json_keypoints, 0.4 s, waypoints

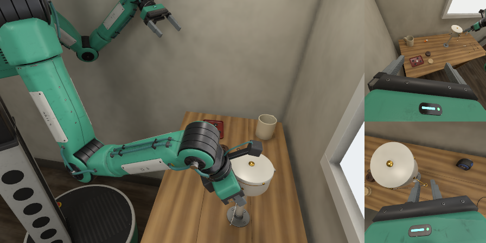R 382 -660 238, 47 -19 -86, -38 -92 0, 28. L 582 -10 443, 27 -78 -56, -94 -33 1, 110. Camera 70 -885 726, 44 67 -60, 84 -55 0
{"right": {"points": [326.1, -636.9, 341.4, 391.4, -637.9, 237.8, 372.9, -682.7, 237.9]}, "left": {"points": [549.5, 83.7, 510.5, 520.1, -31.7, 443.9, 642.9, 11.1, 442.5]}}

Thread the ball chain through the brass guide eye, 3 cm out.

{"right": {"points": [292.1, -643.2, 385.3, 364.6, -619.3, 280.2, 327.0, -711.5, 280.5]}, "left": {"points": [549.1, 83.8, 510.5, 519.8, -31.7, 444.0, 642.6, 11.1, 442.7]}}
